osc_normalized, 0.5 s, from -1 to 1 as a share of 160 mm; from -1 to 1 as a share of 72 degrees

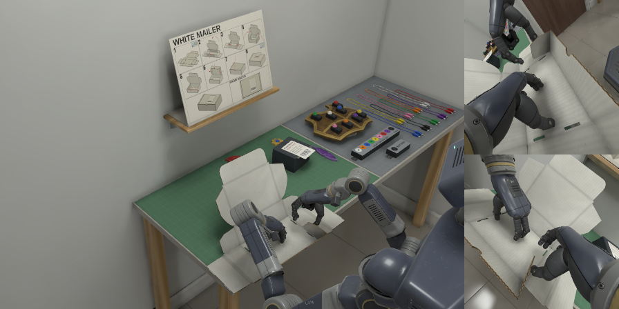R 518 -17 829, 3 20 -98, 93 36 10, 51, tips 16 15 124, 23 80 126, 6 80 125, -10 40 66, -21 39 59. L 539 117 778, 2 -1 -100, -7 100 -1, 77, tips 15 1 124, 23 -93 125, 6 -91 124, -10 -40 65, -22 -39 59. Base. Camera -263 921 1952, 64 -51 -58, -62 -78 1

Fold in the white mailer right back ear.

[0.282, -0.495, 0.005, 0.029, -0.059, 0.061, -0.08, -0.007, -0.010, 0.000, 0.000, 0.000, 0.000, 0.000, 0.000, 0.000, 0.000, 0.000, 0.000, 0.000, 0.000, 0.000, 0.000, 0.000, 0.000, 0.000, 0.000, 0.000, -0.58, 0.000, 0.000, 0.000, 0.000, 0.000, 0.000, 0.000, 0.000, 0.000, 0.000, 0.000, 0.000, 0.000, 0.000, 0.000, 0.000, 0.000, 0.000]
